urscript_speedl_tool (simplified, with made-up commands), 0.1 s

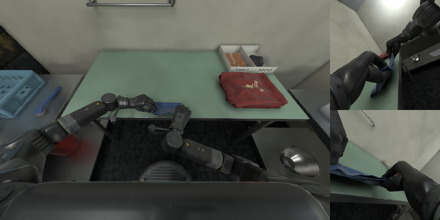R 86 509 331, 24 75 61, 27 -66 70, 0, tips 17 38 126, 23 51 126, 9 51 127, -13 47 121, -28 49 110. L -65 509 334, 69 73 0, -72 68 -12, 0, tips 17 -42 123, 22 -56 125, 5 -52 125, -13 -49 122, -27 -51 110. Base. Head 0 54. Camera 574, 0 83 55, 100 0 0

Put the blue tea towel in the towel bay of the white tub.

right: speedl(in_tool([0.017, 0.066, -0.017, 0.26, 0.04, -0.03]), a=5)
right: rq_move(255)
right: set_thumb([0.000, 0.000, 0.000])
right: set_index([0.000, 0.000, 0.000])
right: set_middle([0.000, 0.000, 0.000])
right: set_ring([0.000, 0.000, 0.000])
right: set_little([0.000, 0.000, 0.000])
left: speedl(in_tool([-0.037, -0.046, -0.037, -0.13, 0.24, -0.20]), a=5)
left: rq_move(255)
left: set_thumb([0.000, 0.000, 0.000])
left: set_index([0.000, 0.000, 0.000])
left: set_middle([0.000, 0.000, 0.000])
left: set_ring([0.000, 0.000, 0.000])
left: set_little([0.000, 0.000, 0.000])
set_base([0.000, 0.000, 0.00])
set_head([0.00, 0.00])
